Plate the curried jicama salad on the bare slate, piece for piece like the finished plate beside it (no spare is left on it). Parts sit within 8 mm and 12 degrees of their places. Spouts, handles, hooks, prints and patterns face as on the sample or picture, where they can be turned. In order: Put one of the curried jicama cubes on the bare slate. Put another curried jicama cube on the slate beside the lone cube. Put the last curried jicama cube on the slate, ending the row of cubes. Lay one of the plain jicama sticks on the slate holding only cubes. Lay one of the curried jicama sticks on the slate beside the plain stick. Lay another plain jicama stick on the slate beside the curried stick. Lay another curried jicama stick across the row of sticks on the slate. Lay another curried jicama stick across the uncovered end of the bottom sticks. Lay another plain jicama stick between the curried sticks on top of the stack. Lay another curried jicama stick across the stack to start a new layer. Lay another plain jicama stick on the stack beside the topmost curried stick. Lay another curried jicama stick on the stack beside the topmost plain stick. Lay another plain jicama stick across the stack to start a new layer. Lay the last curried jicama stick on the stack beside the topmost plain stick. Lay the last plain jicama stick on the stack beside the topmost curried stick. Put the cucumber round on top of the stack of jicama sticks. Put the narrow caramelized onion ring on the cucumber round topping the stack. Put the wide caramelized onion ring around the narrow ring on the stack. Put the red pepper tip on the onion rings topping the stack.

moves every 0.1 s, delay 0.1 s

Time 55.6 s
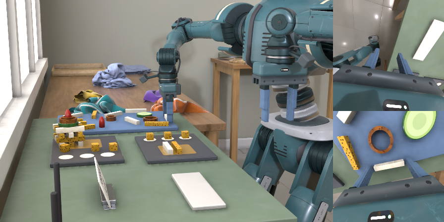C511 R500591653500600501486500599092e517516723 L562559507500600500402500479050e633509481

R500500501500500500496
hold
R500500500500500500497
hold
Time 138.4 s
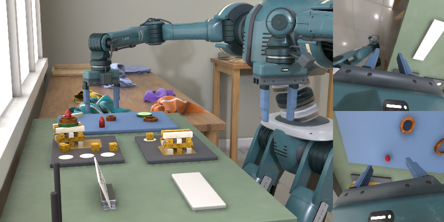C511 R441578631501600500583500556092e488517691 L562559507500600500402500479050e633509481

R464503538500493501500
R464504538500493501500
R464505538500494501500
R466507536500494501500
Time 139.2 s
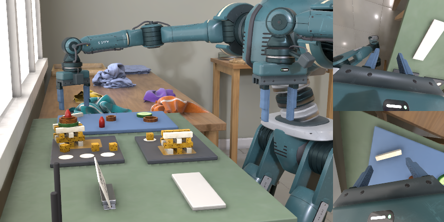C511 R415584661501600500571500570092e485520684 L562559507500600500402500479050e633509481

R497506503
R499503500
hold
hold
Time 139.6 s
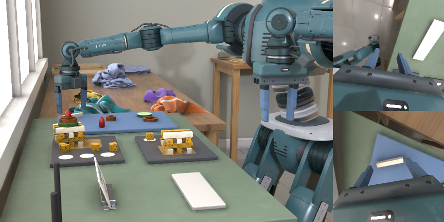C511 R413586662500600499570500572092e485521682 L562559507500600500402500479050e633509481

hold
R502502500
R504505501
R503509501
R501511500
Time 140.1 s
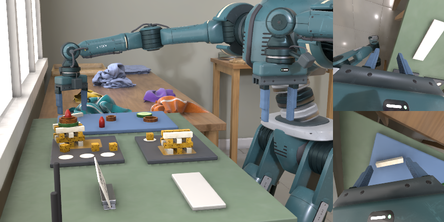C511 R414587662500600500570500572092e486522684 L562559507500600500402500479050e633509481

R500510499
R500507500
hold
hold
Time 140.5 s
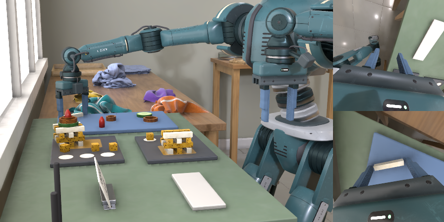C511 R414591662500600500570500572092e486523683 L562559507500600500402500479050e633509481

hold
R500500500500500500497
R500500500500500500496
hold
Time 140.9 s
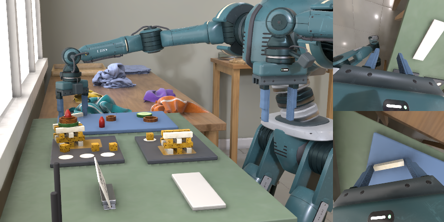C511 R414591662500600500570500572088e486523683 L562559507500600500402500479050e633509481

R500500500500500500497
hold
R500500500500500500497
hold
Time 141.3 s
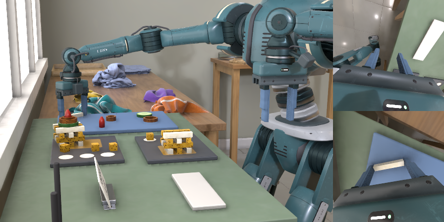C511 R414591662500600500570500572082e486523683 L562559507500600500402500479050e633509481

R500500500500500500497
hold
R500500500500500500497
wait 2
R501495499
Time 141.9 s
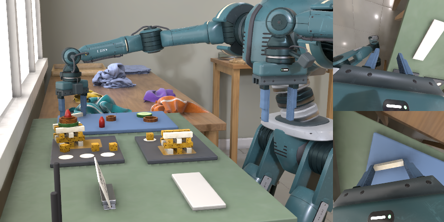C511 R414591662500600500570500572078e486523683 L562559507500600500402500479050e633509481

R503485497500502500497
R510478490500504500500
R520476479500506500500
R529479470500506500500
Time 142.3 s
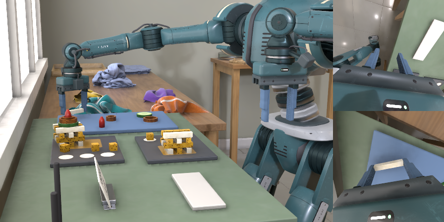C511 R417584659500600500572500569077e487520688 L562559507500600500402500479050e633509481

R535485464500506499500e507490515
R538490461500507499500
R539494460500507499500
R539495460500507499500
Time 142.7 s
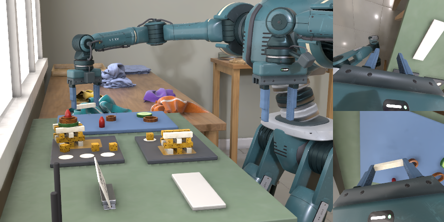C511 R432578643499600500579500561077e489517693 L562559507500600500402500479050e633509481

R539495459500506499500
R539495458500506499500
R539496459500507499500
R539496460500507499500
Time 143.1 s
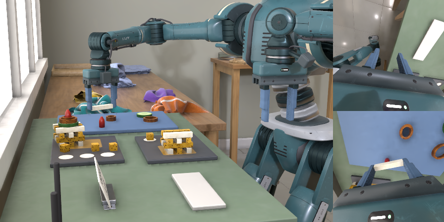C511 R449576626500600500584500554077e487517689 L562559507500600500402500479050e633509481

R538495460500506500500e492496481
R538495460500506500500
R539495460500507499500
R539495460500507499500
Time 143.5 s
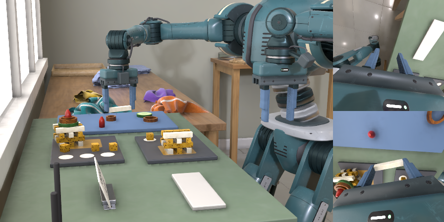C511 R465574608499600500589500545077e484516680 L562559507500600500402500479050e633509481

R538495460500507499500
R538495460500506500500
R539495460500506500500
R538496460499507500500
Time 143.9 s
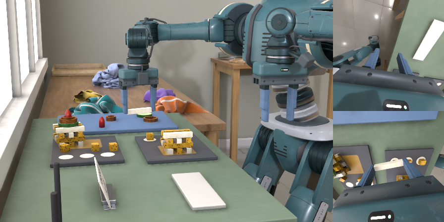C511 R482572591500600501593500536077e481516664 L562559507500600500402500479050e633509481

R538497460499507499500
R536500462500506499500
R532504467500506500500
R524508475500506500500
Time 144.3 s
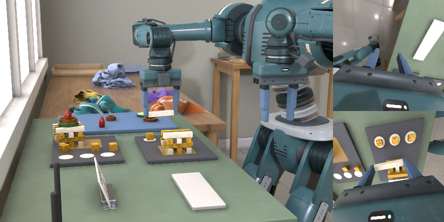C511 R498572574500600500596500527077e482517646 L562559507500600500402500479050e633509481

R514510485500505500500
R507510493500504500500
R503506497
R501503499
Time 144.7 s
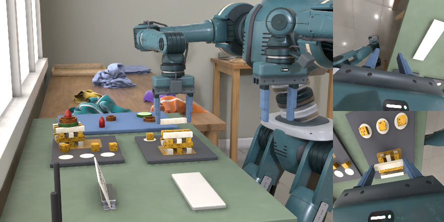C511 R504576568500600501598500520077e483519640 L562559507500600500402500479050e633509481

hold
hold
hold
R500508500
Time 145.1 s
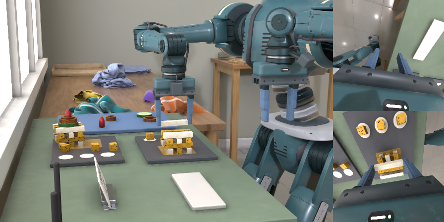C511 R504576568500600500598500520077e483519640 L562559507500600500402500479050e633509481

R500516500
R500514500500500499500
R500507500
hold
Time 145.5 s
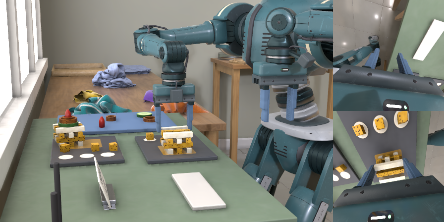C511 R504581568500600500598499520077e483522640 L562559507500600500402500479050e633509481

hold
hold
R500500500500500500511
hold
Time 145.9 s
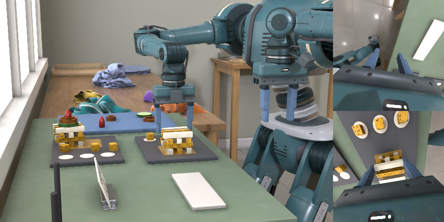C511 R504581568500600500598500520081e483522640 L562559507500600500402500479050e633509481

hold
hold
R499495500
R499485502
R497480513
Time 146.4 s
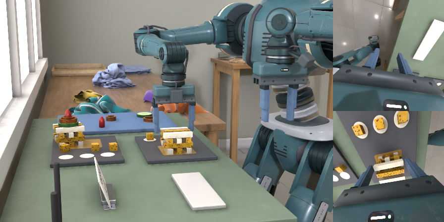C511 R504580568500600500598500520088e483521641 L562559507500600500402500479050e633509481

R493483529
R489490543e494490543
R487497550
R486501552500500500500
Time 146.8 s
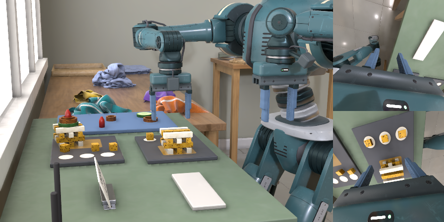C511 R500573582500600500598500520088e481517658 L562559507500600500402500479050e633509481

R486504553
R486505553
R487505552
R487504552
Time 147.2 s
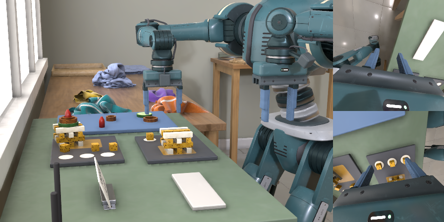C511 R494575605500600499598500520088e485517683 L562559507500600500402500479050e633509481

R486504552
R486505552500499501500
R486505552
R486504553
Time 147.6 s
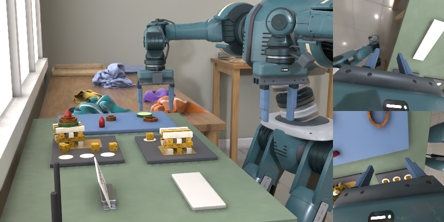C511 R488577627500600499598500521088e497517705 L562559507500600500402500479050e633509481

R486504553
R486505552
R486506552
R487508548
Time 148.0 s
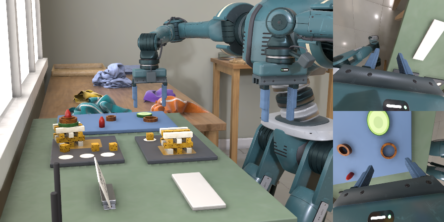C511 R482579650500600499598500521088e513515721 L562559507500600500402500479050e633509481

R489510542
R491511533
R494512521
R497510510
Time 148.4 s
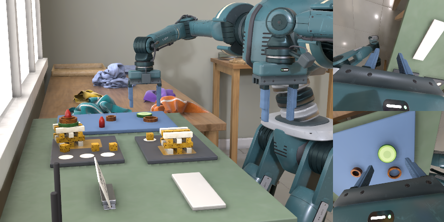C511 R478583667500600499598500521088e522513727 L562559507500600500402500479050e633509481

R499506504
R499503501
R500501500
hold
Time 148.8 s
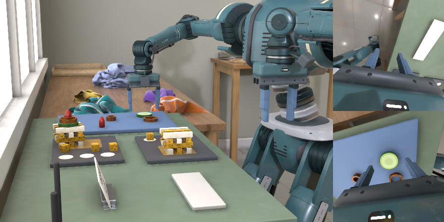C511 R478586669500600500598500521088e522513727 L562559507500600500402500479050e633509481

hold
hold
R501508500500500500482
R501516500
R501515500
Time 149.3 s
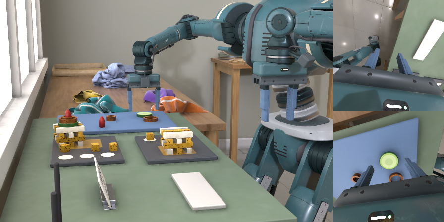C511 R478588669500600500598500521078e522513726 L562559507500600500402500479050e633509481

R501508500
R501503500
hold
hold
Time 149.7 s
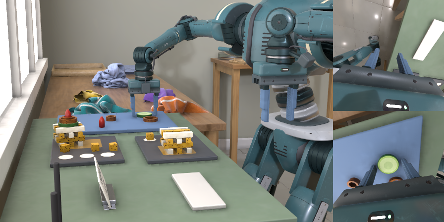C511 R478591669500600500598500521070e521514726 L562559507500600500402500479050e633509481

R500500500500500500497
hold
R500500500500500500497
hold
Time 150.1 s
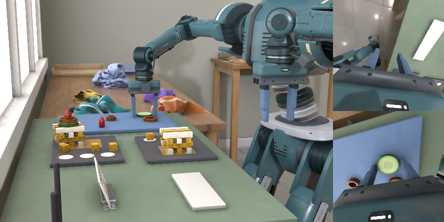C511 R478591669500600500598500521064e521514726 L562559507500600500402500479050e633509481

R500500500500500500497
hold
R500500499500500500497
hold
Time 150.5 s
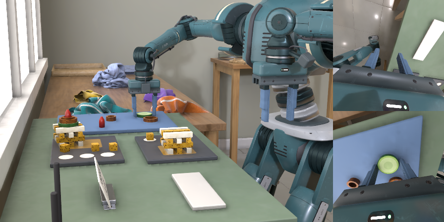C511 R478591669500600500598500521058e521514726 L562559507500600500402500479050e633509481

R500500500500500500497
hold
hold
R500500500500500500497
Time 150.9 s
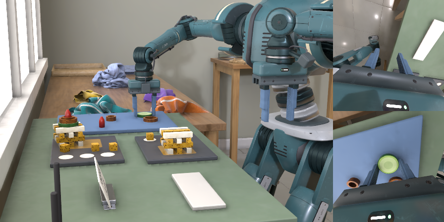C511 R478592669500600500598500521055e521514726 L562559507500600500402500479050e633509481

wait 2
R500495499
R500485499
R503477490
R507476474
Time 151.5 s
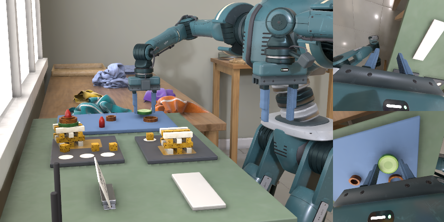C511 R479586667500600500598500521054e522513726 L562559507500600500402500479050e633509481

R510481460
R511487454
R512491452e464503475
R513493450e463502469
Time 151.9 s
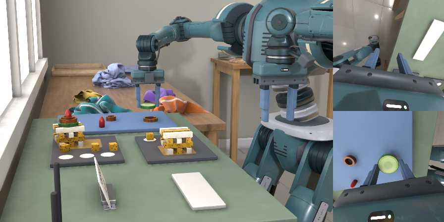C511 R483580648500600500598500521054e510515718 L562559507500600500402500479050e633509481

R513493450e463500465
R514495451e465503460
R512494451e467502457
R512494450
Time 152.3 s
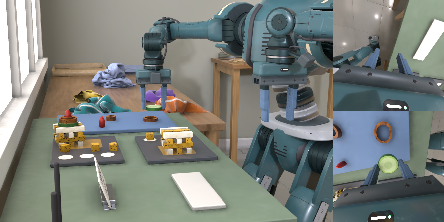C511 R489577626500600500598500521054e494516701 L562559507500600500402500479050e633509481

R513494451
R513494451
R512494451
R512494450500499500500
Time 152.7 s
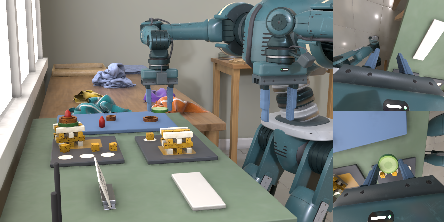C511 R494574605500600500598500521054e484517680 L562559507500600500402500479050e633509481

R513494450
R513494450
R513494450
R512495451e501495451
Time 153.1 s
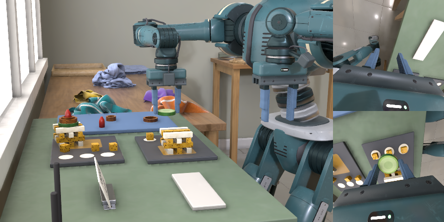C511 R500572583500600501598500522054e481517656 L562559507500600500402500479050e633509481

R512498453
R511501457
R509505466
R505508478499500499500
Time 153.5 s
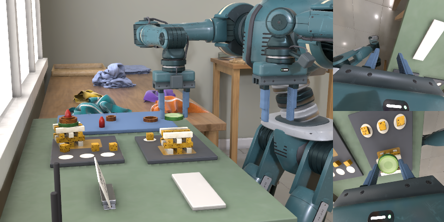C511 R504572565499600501598500522054e484516637 L562559507500600500402500479050e633509481

R502508489
R501506496
hold
R500501500
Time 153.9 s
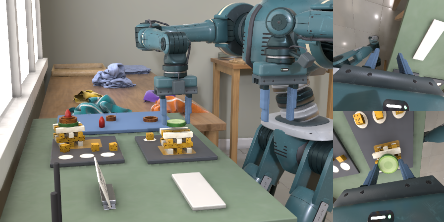C511 R505574562500600500598500522054e484518635 L562559507500600500402500479050e633509481

hold
hold
R500505500
R501509499
R501509499
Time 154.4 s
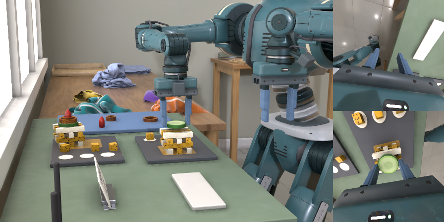C511 R505577562500600500598500522054e484519634 L562559507500600500402500479050e633509481

R501505499
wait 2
R500500500
hold
R500500500500500500511
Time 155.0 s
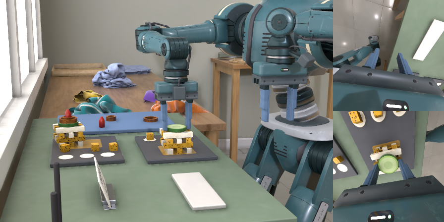C511 R505578561500600500598500522054e485519634 L562559507500600500402500479050e633509481

hold
hold
hold
R499495501
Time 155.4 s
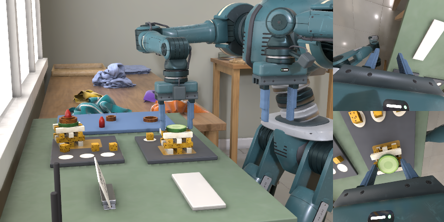C511 R505578561500600500598500522065e485519634 L562559507500600500402500479050e633509481

R497486504
R492482513
R483485527
R476492538
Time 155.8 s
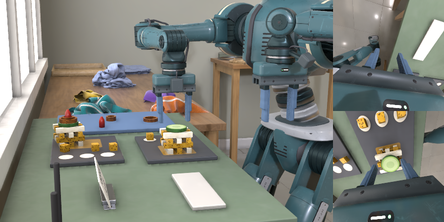C511 R502572567500600500598500522065e483516641 L562559506500600500402500479050e633509481

R474497542
R474501542
R474503542
R474503542501500501500
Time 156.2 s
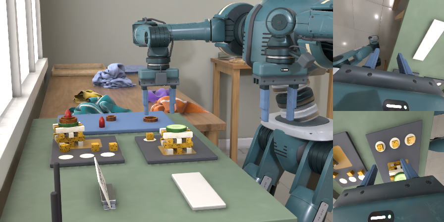C511 R490572586500600499598500522065e481516661 L562559507500600500402500479050e633509481

R474504542
R473504543
R473504543
R474503542500500500500e511496538
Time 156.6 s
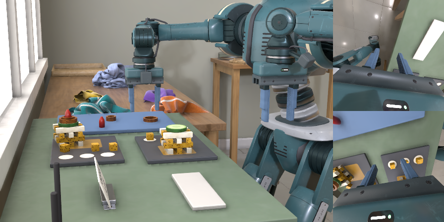C511 R479573604500600500598500522065e484517680 L562559507500600500402500479050e633509481

R474504542 Le500499500
R473503542
R473503542
R473504542
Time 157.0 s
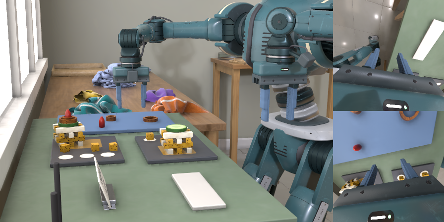C511 R467575623500600500598500522065e490515694 L562559507500600500402500479050e633509481

R473504542
R473505542
R474506542
R475509539
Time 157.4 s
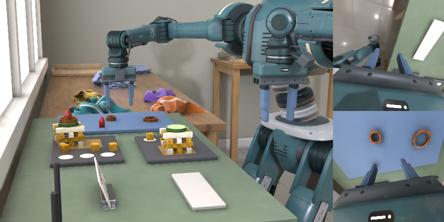C511 R456577641500600500598500522065e496516704 L562559507500600500402500479050e633509481

R478514534
R485517524
R493518512
R498514503500500501500
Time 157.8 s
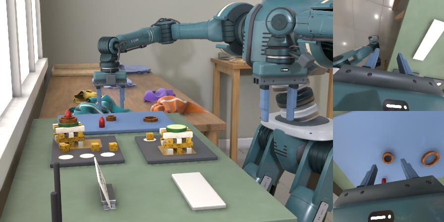C511 R449583652501600500598499522065e499517707 L562559507500600500402500479050e633509481

R499507500
R500503500
hold
hold
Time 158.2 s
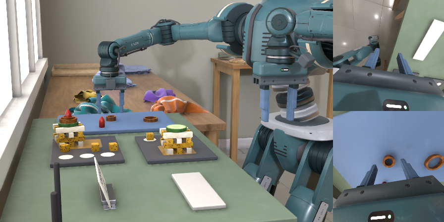C511 R449586652500600500598500522065e499518707 L562559507500600500402500479050e633509481

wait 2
R500507500500500500482
R501514500
R501514500
R500509501500501500500
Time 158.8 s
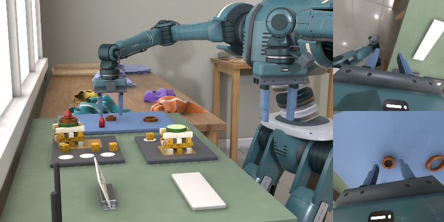C511 R450589652500600500598500522048e499519707 L562559507500600500402500479050e633509481

hold
hold
hold
R500500500500500500497
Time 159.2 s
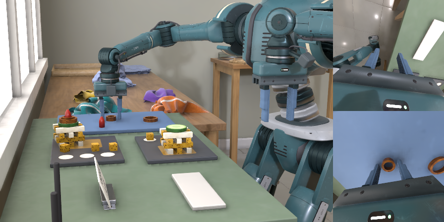C511 R449591652500600500598500521047e499519707 L562559507500600500402500479050e633509481

hold
R500500500500500500497
hold
R500500500500500500497
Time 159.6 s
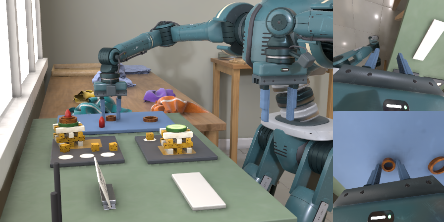C511 R449591652500600500598500521042e499519707 L562559507500600500402500479050e633509481

hold
R500500500500500500497
hold
R500500500500500500497
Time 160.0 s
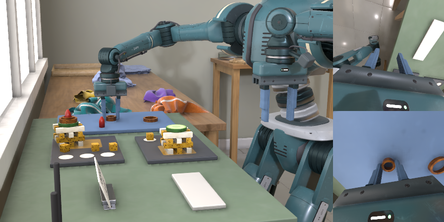C511 R449591652500600500598500521036e499519707 L562559507500600500402500479050e633509481

hold
hold
hold
R500493500
R500481500
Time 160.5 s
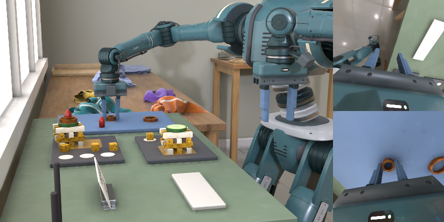C511 R449590652500600500598500521034e499519707 L562559507500600500402500479050e633509481

R501472498
R504469494
R510472485
R518479472
